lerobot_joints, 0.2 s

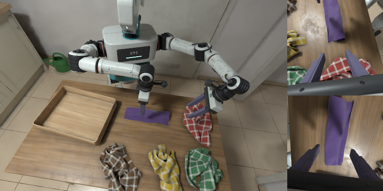R joints 118 12 -101 82 -62 89 1, 457 -14 108, 0 0 -100, 91 -41 0, 90. L joints 112 23 -107 35 -46 107 -97, 569 206 157, -18 -38 -90, -91 42 1, 60. Torso joints 196. Base. Camera 870 -168 800, -56 20 -80, 26 96 6
{"right_j1.pos": 118.0, "right_j2.pos": 11.6, "right_j3.pos": -101.4, "right_j4.pos": 81.5, "right_j5.pos": -62.0, "right_j6.pos": 89.1, "right_j7.pos": 1.3, "right_grip.pos": 70, "left_j1.pos": 111.8, "left_j2.pos": 22.6, "left_j3.pos": -107.2, "left_j4.pos": 34.7, "left_j5.pos": -46.1, "left_j6.pos": 106.7, "left_j7.pos": -97.2, "left_grip.pos": 47, "t1.pos": 195.7, "forward.pos": 0.0, "left.pos": 0.0, "turn_left.pos": 0.0}

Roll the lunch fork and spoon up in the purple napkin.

{"right_j1.pos": 117.9, "right_j2.pos": 11.6, "right_j3.pos": -101.3, "right_j4.pos": 81.5, "right_j5.pos": -62.0, "right_j6.pos": 89.1, "right_j7.pos": 1.2, "right_grip.pos": 70, "left_j1.pos": 111.7, "left_j2.pos": 23.0, "left_j3.pos": -107.1, "left_j4.pos": 35.7, "left_j5.pos": -46.1, "left_j6.pos": 106.2, "left_j7.pos": -96.8, "left_grip.pos": 49, "t1.pos": 195.7, "forward.pos": 0.0, "left.pos": 0.1, "turn_left.pos": 0.0}
